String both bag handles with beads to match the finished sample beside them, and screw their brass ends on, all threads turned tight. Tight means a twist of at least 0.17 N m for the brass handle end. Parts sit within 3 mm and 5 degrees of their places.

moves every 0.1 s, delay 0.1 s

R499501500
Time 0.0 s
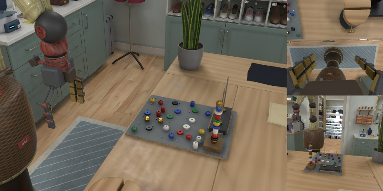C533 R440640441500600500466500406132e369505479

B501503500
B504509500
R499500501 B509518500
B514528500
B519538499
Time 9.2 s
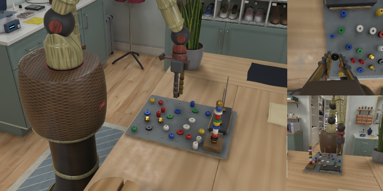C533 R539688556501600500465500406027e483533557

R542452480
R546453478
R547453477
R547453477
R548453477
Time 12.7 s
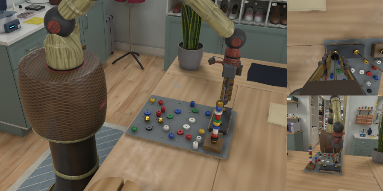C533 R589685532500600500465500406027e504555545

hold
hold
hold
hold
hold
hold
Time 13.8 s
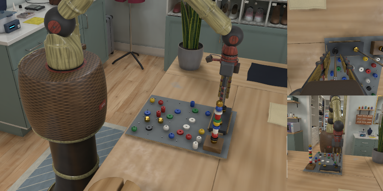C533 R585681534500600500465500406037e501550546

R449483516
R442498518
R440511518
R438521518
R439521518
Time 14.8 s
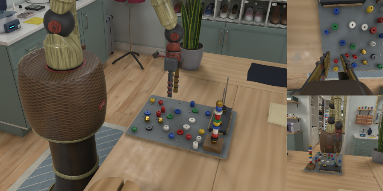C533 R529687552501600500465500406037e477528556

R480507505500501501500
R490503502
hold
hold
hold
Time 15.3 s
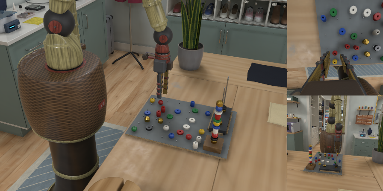C533 R520690555500600500464500407037e475528557

hold
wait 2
R499505500
R499511500
R499521499
R500526499
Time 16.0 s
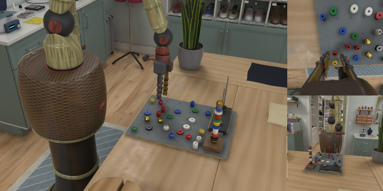C533 R520693555500600500464500407037e476529557

R499522499
R499514500500500499483
R499507500
R498504500
Re507499498
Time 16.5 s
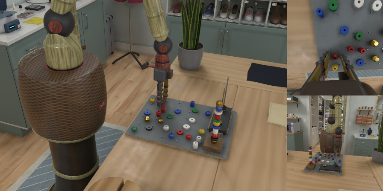C533 R520701555500600500464500407036e482536557

hold
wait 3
R498500499500500500496
hold
hold
R499501500
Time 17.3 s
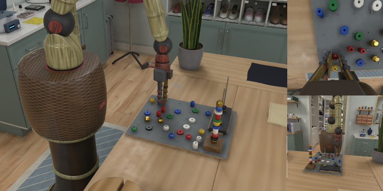C533 R520702555500600500464500407023e483536557

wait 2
R499494499501500500490
R499485499
R501470499
R505460497
R520455493
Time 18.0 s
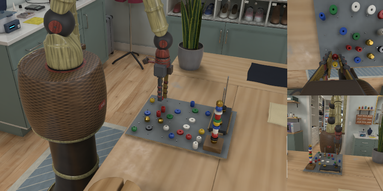C533 R521693555501600501464501407022e479531557

R534458488
R547460484
R553461482
R555461481
R555461481
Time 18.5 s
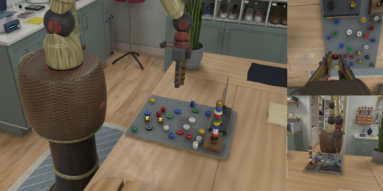C533 R541671548500600501464501407022e474524554

R555461481
R555461481
R555462481
R554465481
R551474483
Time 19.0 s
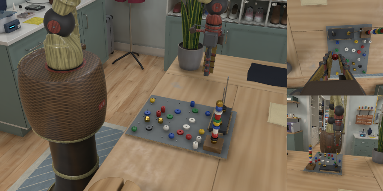C533 R570651538499600501464500407022e481527550

R546485484
R534495488
R521500492
R507501497
hold
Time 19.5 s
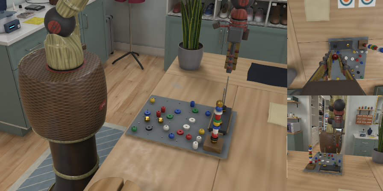C533 R589646532499600501464500407022e493536547

hold
R499501499
hold
hold
hold
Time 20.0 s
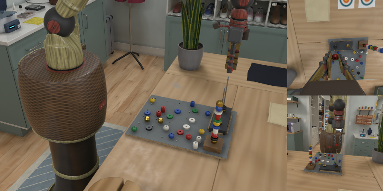C533 R589646532500600500464500407022e493537547

hold
hold
hold
R498505500
R497510500
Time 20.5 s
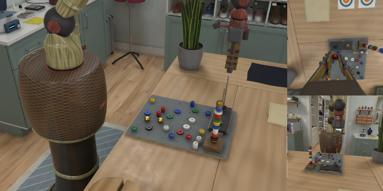C533 R589646532500600500464500407022e493537547

R497514499
R498513499
R498515499
R499518500
R498528500
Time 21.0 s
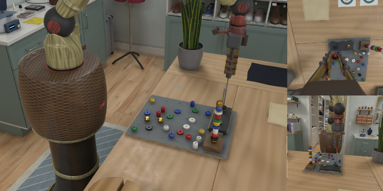C533 R589652532500600500464500407022e494539547

R499537500
R499545499
R499547499
R498546500
R498540500
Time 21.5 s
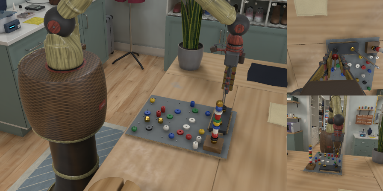C533 R589673532499600501464500407022e500548546

R498529500
R498518499500500499510
R499507499
R499503499
hold
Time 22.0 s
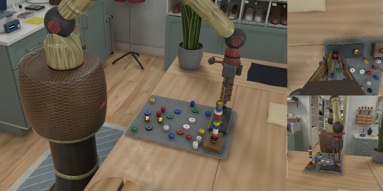C533 R589684532500600500464501407022e504555545

hold
hold
hold
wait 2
R494497501
R487492504
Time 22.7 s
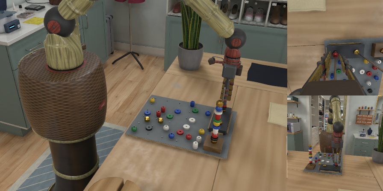C533 R589684532500600500464501407032e504555545

R477483508
R468477510500499500500
R464477506500497500500
R464482499500494501497
R469493484500489501500
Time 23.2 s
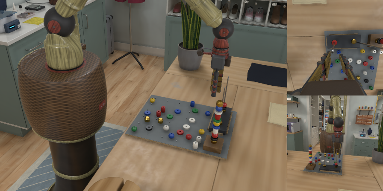C533 R575675536501600500467500406032e495542548

R474503470500484501500
R473513456500479501500
R472516447500475500500
R469517443500472500500
R469518443500472500500
